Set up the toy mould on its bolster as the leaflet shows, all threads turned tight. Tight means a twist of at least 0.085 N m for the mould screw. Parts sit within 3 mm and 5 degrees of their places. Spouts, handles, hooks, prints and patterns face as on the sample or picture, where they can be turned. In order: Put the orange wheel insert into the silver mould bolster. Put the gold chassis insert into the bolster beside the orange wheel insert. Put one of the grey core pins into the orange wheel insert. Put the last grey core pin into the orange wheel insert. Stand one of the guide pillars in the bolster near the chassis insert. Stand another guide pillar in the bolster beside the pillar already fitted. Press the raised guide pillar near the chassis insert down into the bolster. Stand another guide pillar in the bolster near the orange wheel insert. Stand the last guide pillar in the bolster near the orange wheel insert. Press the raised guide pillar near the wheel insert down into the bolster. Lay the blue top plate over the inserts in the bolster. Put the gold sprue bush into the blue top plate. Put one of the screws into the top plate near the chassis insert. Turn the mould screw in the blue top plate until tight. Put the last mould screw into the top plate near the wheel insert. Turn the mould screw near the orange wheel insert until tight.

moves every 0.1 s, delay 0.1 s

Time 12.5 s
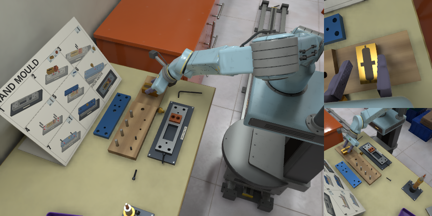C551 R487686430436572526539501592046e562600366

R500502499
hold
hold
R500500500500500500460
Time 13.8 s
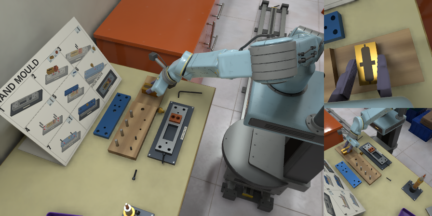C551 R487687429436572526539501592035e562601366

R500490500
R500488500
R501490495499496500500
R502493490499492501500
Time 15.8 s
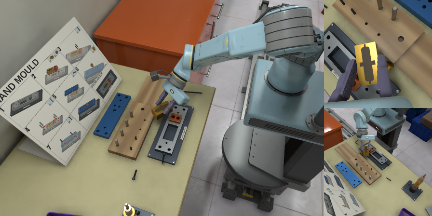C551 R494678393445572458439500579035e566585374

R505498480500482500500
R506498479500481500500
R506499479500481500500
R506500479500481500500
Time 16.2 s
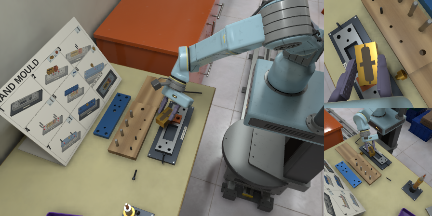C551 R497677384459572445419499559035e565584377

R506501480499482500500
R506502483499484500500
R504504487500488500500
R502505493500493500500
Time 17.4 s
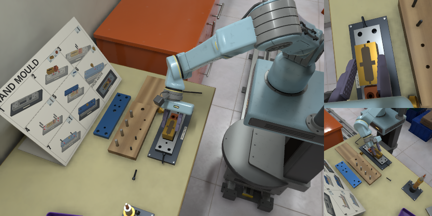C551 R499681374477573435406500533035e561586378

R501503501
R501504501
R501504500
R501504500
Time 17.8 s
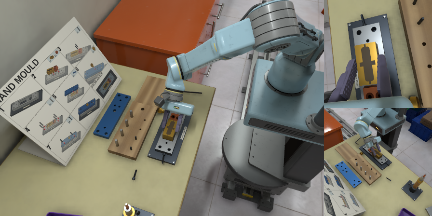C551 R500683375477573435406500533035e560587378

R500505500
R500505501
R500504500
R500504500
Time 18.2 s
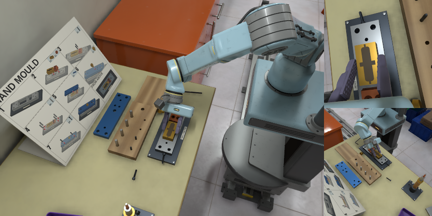C551 R500686374477573435406500533035e559589377

R500504501
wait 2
R500500500
hold
R500501500500500501510
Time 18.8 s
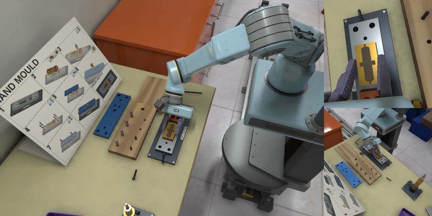C551 R500687375477573435406500533035e558590377

R500500500500500501507
hold
R499499500
R498498500
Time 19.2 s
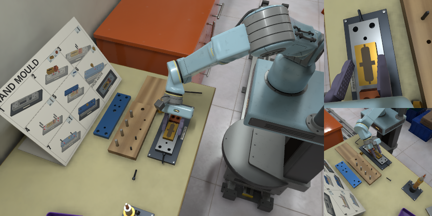C551 R500687375476572435406499533042e558590377

hold
hold
hold
R500497500
R500495500
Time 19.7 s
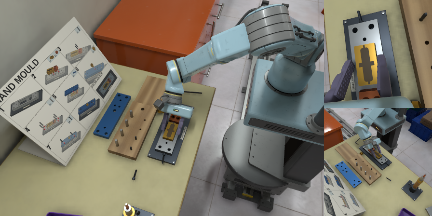C551 R499686375476572435406499533042e559589378

R500493500
R498492500500501500474
R491494498500503500500
R483497496500505500500
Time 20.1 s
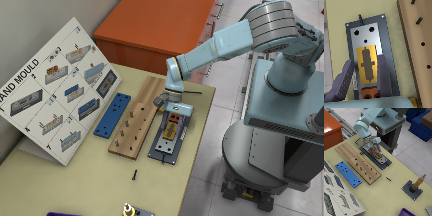C551 R498683374475572436406499535031e560588378

R472499493499508500500
R464497491499510500500
R459498491499511500500e494519490
R460497491499511501500e494520489
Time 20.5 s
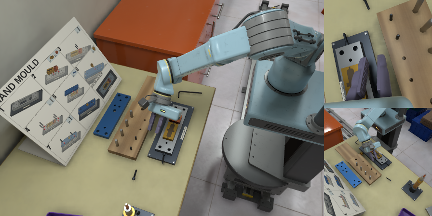C551 R483682371467572439412500548016e558594375

R468499492499510501500
R478499495499507501500
R488499498500504500500
hold
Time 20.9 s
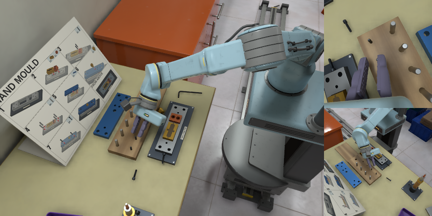C551 R473681369460571442418500557016e556599373

hold
hold
R500505499
R501509499500499501500
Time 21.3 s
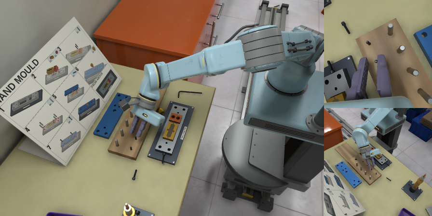C551 R473682369460571442418500557016e556599372

R501512499
R502511499
R502509499
R501505499
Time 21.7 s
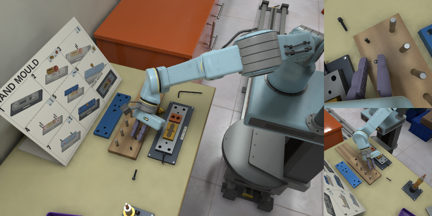C551 R474686368460571442417500556016e555602372

hold
R500501500
R500500500499500500484
hold
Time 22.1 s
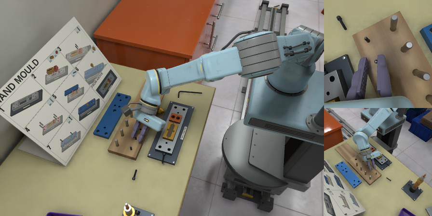C551 R474687368460570441417500556016e554602372

hold
hold
hold
hold
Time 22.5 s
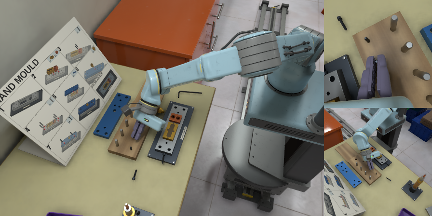C551 R474687368460570441417500556004e554602372

hold
R500500500
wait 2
R500496500
R500491500
R500486500
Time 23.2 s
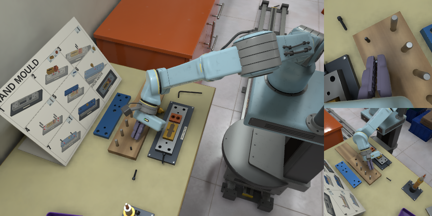C551 R474686368460570441417500556004e555601372

R502484501
R509488506501502500500e510489498
R518493512500505500500e513488496
R529495518500507500500e517483497
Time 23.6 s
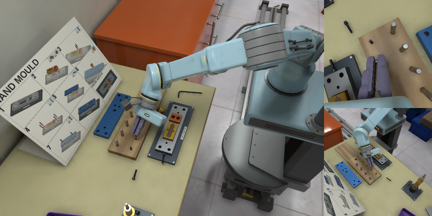C551 R476680370459570442419500558004e559596372

R536494524500509500500e521478499
R541494526500509500500e522477499
R541494526500509500500
R540495525500509499500
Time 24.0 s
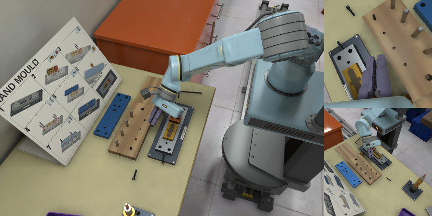C551 R492678380451570448427500568004e568586372

R537497524500509499500
R525501517500506500500
R513504509500503500500
R504505503
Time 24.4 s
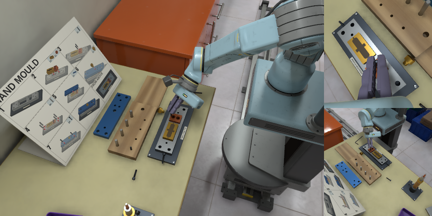C551 R505677389446570453434500576004e572582372

R501505500
hold
R500501500
hold
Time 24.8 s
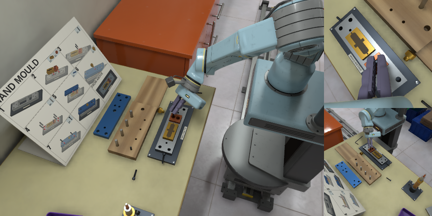C551 R506679389446570453435500576004e571583372

hold
hold
R500502499501501500500
R500505499
R500506499
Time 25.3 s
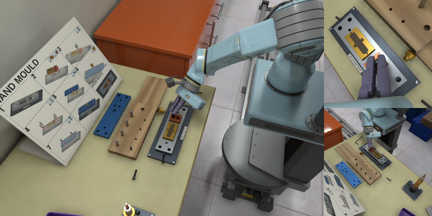C551 R506680388446571454435500576004e571584371

R500506500
R500505500
R500505500
R500506500
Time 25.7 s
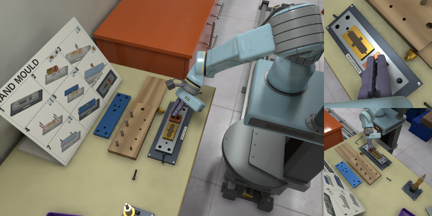C551 R506682389446570454435500576004e570585370

R500507500
R500507500
R500507500
R500507500e497508496
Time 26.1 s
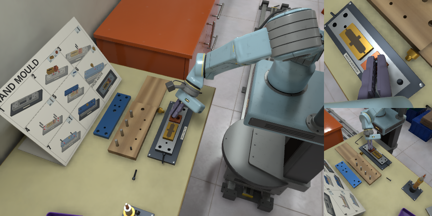C551 R506684389446570454435500576004e569588370

R500507500e497508496
Re498506497
R500500500
hold
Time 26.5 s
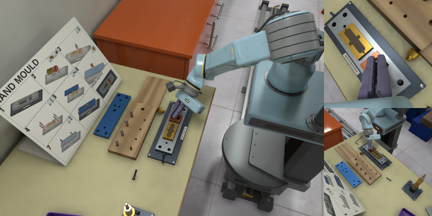C551 R506684389445570454435500576004e569588369

hold
hold
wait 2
R500500500500500500510
R500501500500500500507
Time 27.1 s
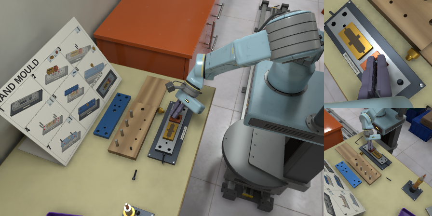C551 R506684389446571454435500576008e569588369

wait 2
R500500500
R499499501
R498498501
hold
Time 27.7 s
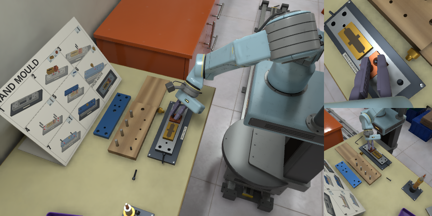C551 R506684389446571454435500576013e569588369

hold
R500499501
R500497501
R500494500
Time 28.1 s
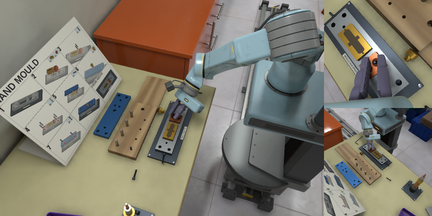C551 R505683389446570454435500576013e569587370

R500491500
R499490499500500500503
R492493492500501500500
R482498484500503500500
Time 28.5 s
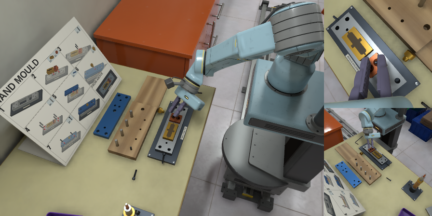C551 R504680388445571455436500577016e571584371

R471502476500506500500
R463502469500508500500
R460502465500509500500
R459502465500509501500e501522483
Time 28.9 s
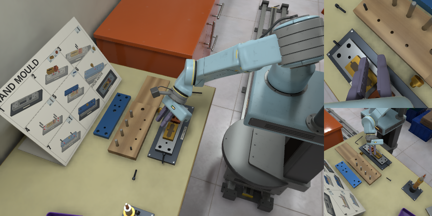C551 R489680376441571461444500583016e573591364

R459502466500509501500e498522485
R460502467500509501500e494520490
R467501473499507501500e492516495
R477501481499505500500e494512497
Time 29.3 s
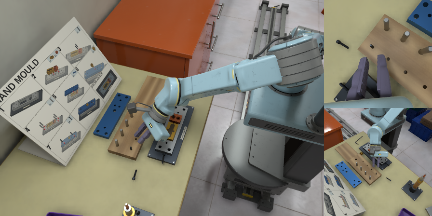C551 R473681362436570468455500589016e570599360

R488500489e497506499
Re499502499
hold
hold
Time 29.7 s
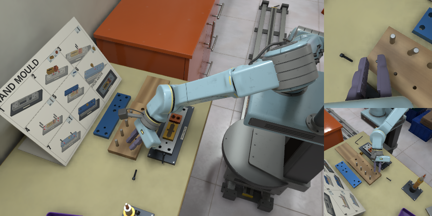C551 R470681359436570469457501590016e570600359

R499505501
R499509501
R499512499
R500511498
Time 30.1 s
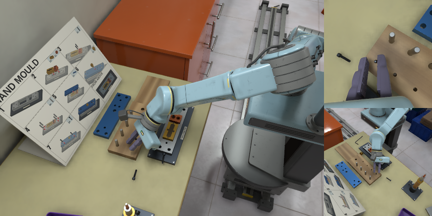C551 R470684359436570469457501590016e569603359

R501509499
R501505499
hold
hold
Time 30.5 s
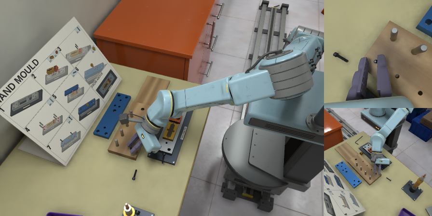C551 R470687359436570469457501590016e568605358

R500500500501501500484
hold
R500500500500500500500
hold
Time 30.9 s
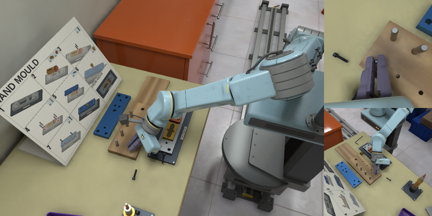C551 R470687359436570470457500590005e569605357

hold
hold
hold
hold
R500496500
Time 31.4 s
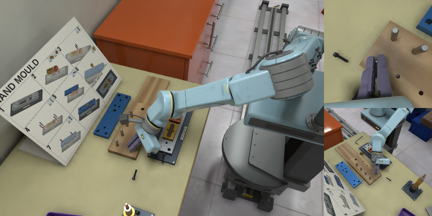C551 R470687359436570469457500590004e569605357

R500491500
R500486500
R502484501
R509488506
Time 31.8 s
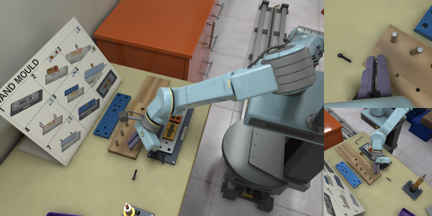C551 R470682359436570469457500590004e570601359

R517493512
R528496520
R536495526
R540495528e520486498
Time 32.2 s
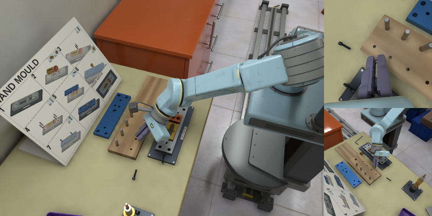C551 R482679367435570469457500590004e576594359

R540495529
R539496529
R539495529
R538496528
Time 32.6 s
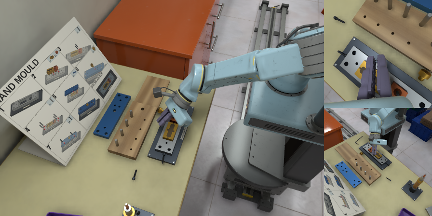C551 R499677379435570469457500590004e583588360

R536498526
R524502518
R513505509
R505506504
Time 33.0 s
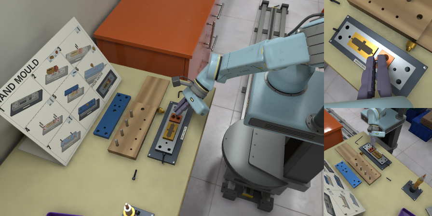C551 R510677387435570469457500590004e585585361

R501505501
R500503500
hold
hold
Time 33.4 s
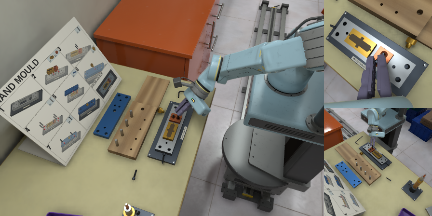C551 R510679388436570469457500590004e584586361

R500501500
R500503499
R500505499500500501500
R500505500
R501505500
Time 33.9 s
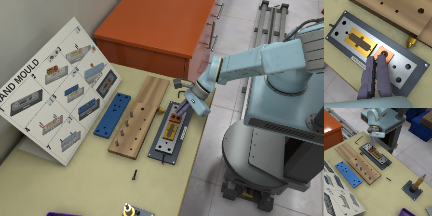C551 R510680387435570469457500590004e583588360

R500506500
R500506500e497509495
R500506500
R500506500
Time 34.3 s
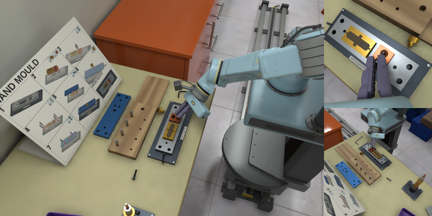C551 R510682387435569469457500590004e582591358

R500507500
R500507500
R500507500
R500506500
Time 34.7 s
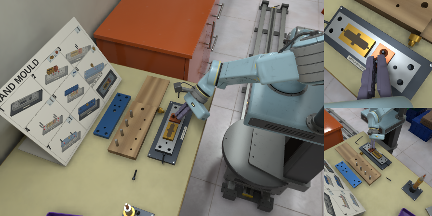C551 R510684387435569469457500590004e581593357

hold
R500500500
hold
R500501500500500500500
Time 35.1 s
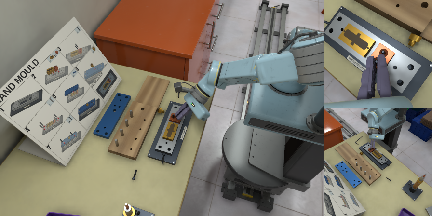C551 R510684387435569469457500590004e582592357

hold
hold
hold
R500501500500500499510
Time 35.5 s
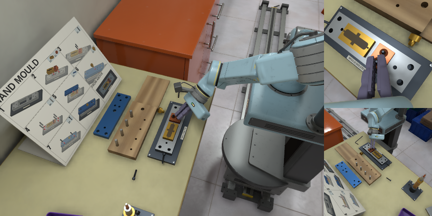C551 R510684387435569469457500590004e581593357

R500501500501500499507
hold
hold
hold
